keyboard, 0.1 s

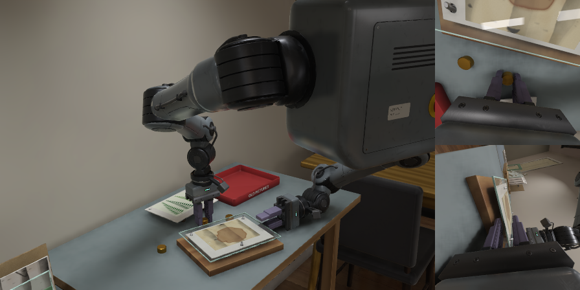R 120 636 1182, -85 7 -53, -6 -100 -4, 23. L -52 659 1250, 1 100 -1, -82 0 -57, 25. Base. Camera 682, 0 32 95, 100 1 0

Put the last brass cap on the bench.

L> f2 x25
